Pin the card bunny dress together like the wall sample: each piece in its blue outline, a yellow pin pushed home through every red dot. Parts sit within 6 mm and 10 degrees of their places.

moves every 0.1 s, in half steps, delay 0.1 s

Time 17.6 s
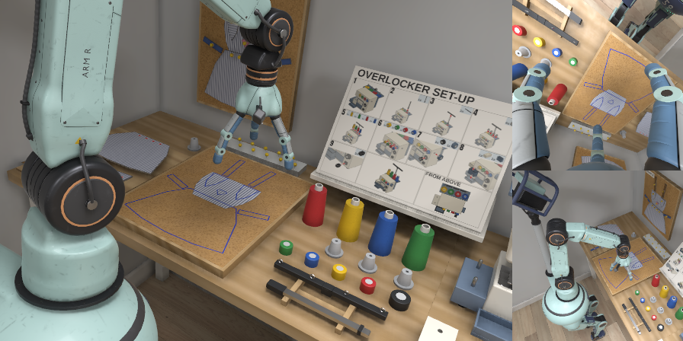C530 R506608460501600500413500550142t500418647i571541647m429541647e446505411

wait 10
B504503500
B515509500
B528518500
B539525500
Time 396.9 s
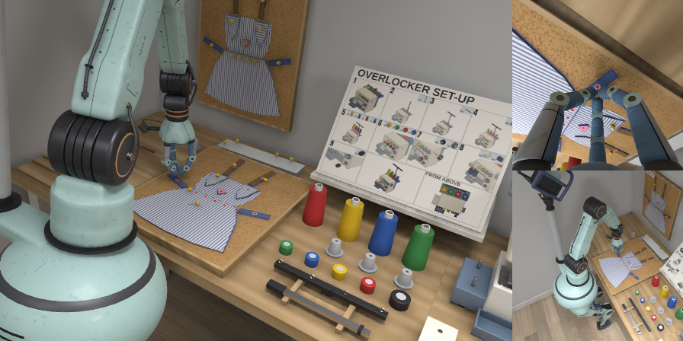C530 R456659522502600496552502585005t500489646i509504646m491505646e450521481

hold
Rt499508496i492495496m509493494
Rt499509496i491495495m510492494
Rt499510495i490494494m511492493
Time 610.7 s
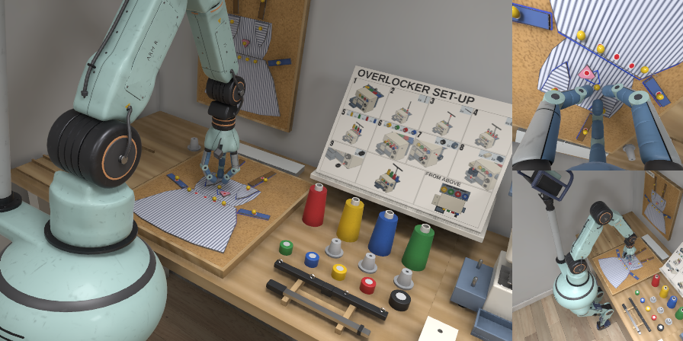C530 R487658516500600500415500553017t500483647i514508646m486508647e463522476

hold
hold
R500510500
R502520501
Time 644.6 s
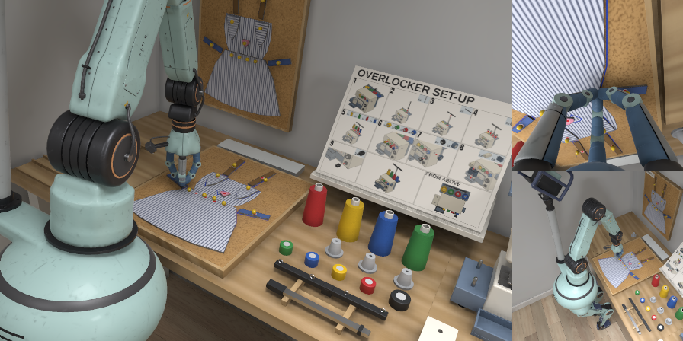C530 R462659510500600500479500598000t500492646i507504646m492504646e453518474

R509496495500438500500t500491501i508504501m493505501
R508496496500438500500
R508496496500436500500
R510496497500436500500
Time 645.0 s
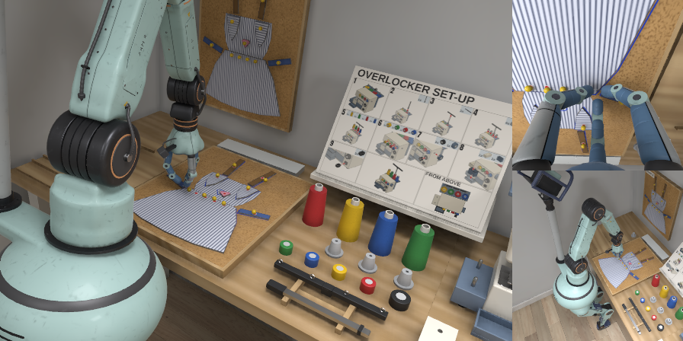C530 R464658510500600500437500577017t500483647i514508647m486509647e453517473

R511494496499438502500
R508496496499446502500
R507498498500458500500
R503498500501474498500
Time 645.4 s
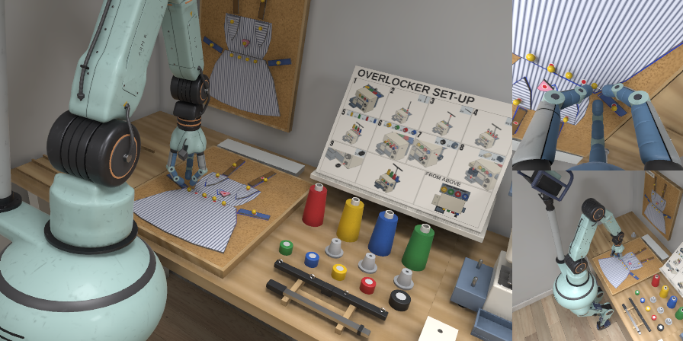C530 R466657509500600500410500544018t500483647i515508647m485509647e454517472

hold
hold
R485504506500502500500
R470508512499504502500
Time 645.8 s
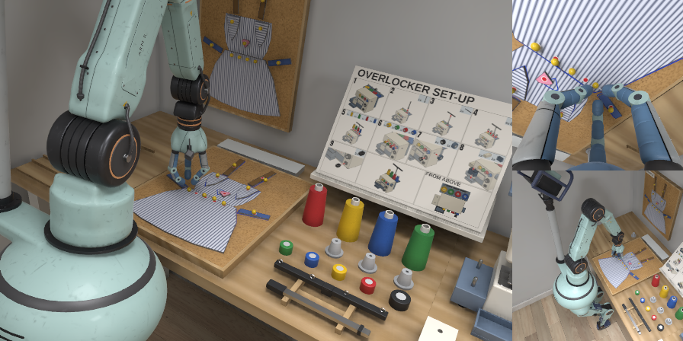C530 R466657509500600500407500537018t500483647i515508647m485509647e453517472

R469514514
R474518510500504500500
R485516506
R496514502
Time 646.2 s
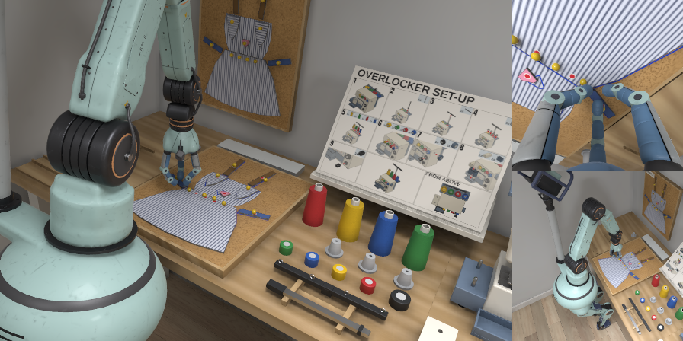C530 R459660512500600500408500540018t500483647i515508647m485509647e452519476

R500514500
R500512500
hold
hold
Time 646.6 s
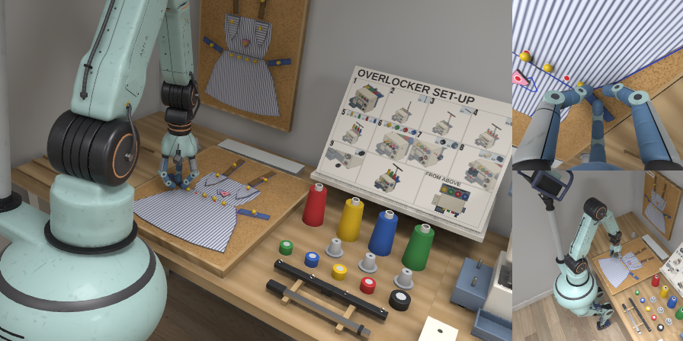C530 R459663512500600500408500540018t500483647i515508647m485509647e452520478

hold
R500490500
R502480497
R513478493500498500500
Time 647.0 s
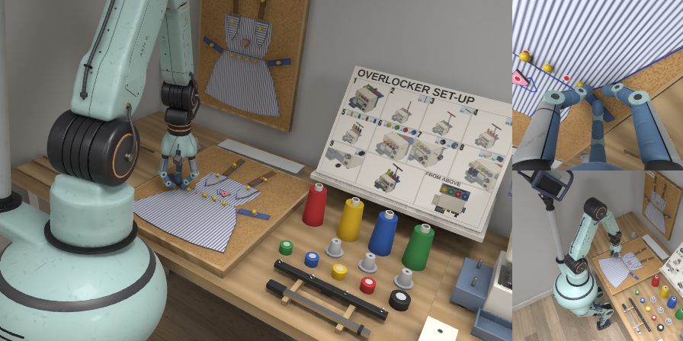C530 R459661512500600500408500540018t500483647i515508647m485509647e452519476

R527482488500496500500
R533486487500494500500
R530492488
R519498492500498500500
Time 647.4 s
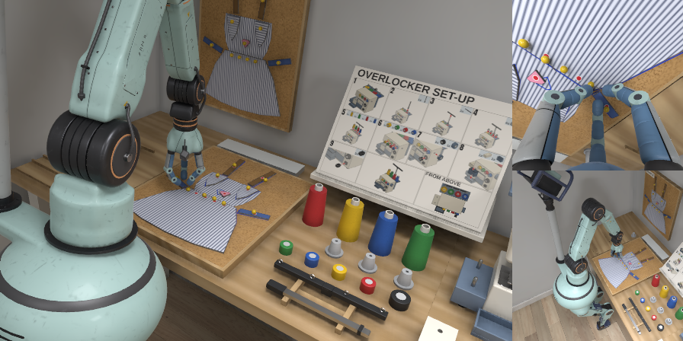C530 R465658509500600500407500537018t500483647i515508647m485509647e454517472

hold
R500500500
hold
hold
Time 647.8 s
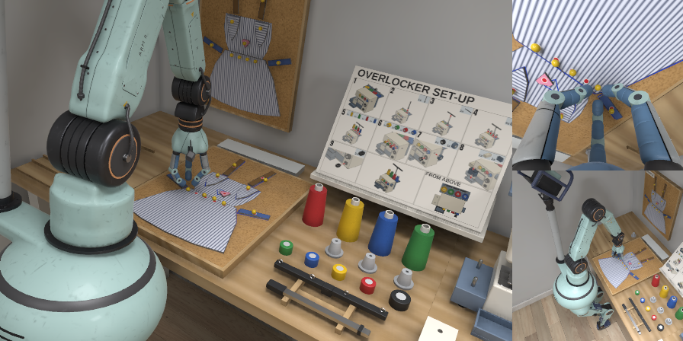C530 R466658508500600500407500536018t500483647i515508647m485509647e454517472

R500510500500502500500
R500518500500506500500
R500520500500508500500
R500518500500506500500
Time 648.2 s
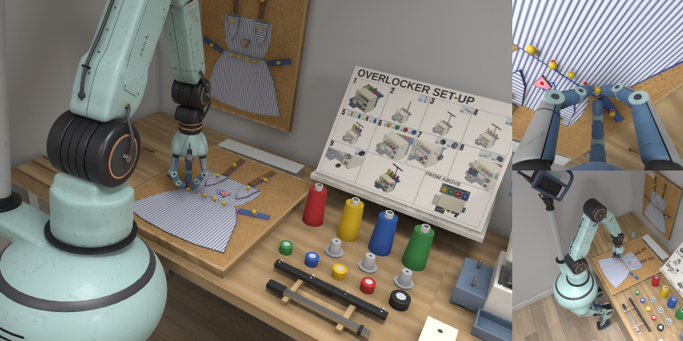C530 R466661509500600500408500540018t500483647i515508647m485509647e455518475

R500512500
hold
hold
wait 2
R500502500
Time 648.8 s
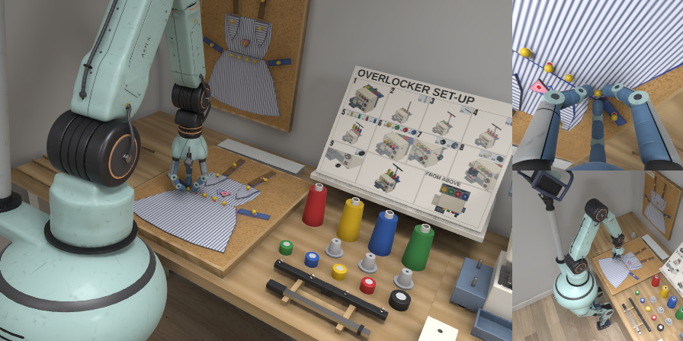C530 R466662509500600500409500541018t500483647i515508647m485509647e456519476

R500504500
R500504500
hold
R500502500
